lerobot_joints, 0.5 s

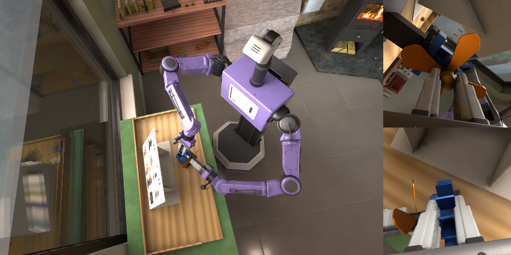R joints 112 30 71 110 53 80 55, 533 -47 184, 49 6 -87, 12 -99 0, 23. L joints 58 50 98 95 8 -45 -165, 518 31 139, 13 -99 -1, 45 5 89, 22. Torso joints 791. Base. Camera 633 308 1314, -19 -35 -92, -76 64 -9
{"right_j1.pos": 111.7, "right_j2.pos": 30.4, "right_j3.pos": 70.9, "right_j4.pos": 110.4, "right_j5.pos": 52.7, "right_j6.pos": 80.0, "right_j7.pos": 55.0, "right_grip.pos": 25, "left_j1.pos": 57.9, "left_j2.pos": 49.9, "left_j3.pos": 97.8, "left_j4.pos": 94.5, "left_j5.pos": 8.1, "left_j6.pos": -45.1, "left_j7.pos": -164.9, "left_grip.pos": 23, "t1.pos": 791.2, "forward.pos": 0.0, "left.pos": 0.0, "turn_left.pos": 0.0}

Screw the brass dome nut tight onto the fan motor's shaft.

{"right_j1.pos": 111.7, "right_j2.pos": 30.2, "right_j3.pos": 70.8, "right_j4.pos": 110.2, "right_j5.pos": 52.7, "right_j6.pos": 80.0, "right_j7.pos": 54.7, "right_grip.pos": 0, "left_j1.pos": 68.6, "left_j2.pos": 50.0, "left_j3.pos": 84.2, "left_j4.pos": 94.5, "left_j5.pos": 21.6, "left_j6.pos": -45.5, "left_j7.pos": -114.8, "left_grip.pos": 39, "t1.pos": 791.1, "forward.pos": 0.1, "left.pos": 0.0, "turn_left.pos": 0.0}
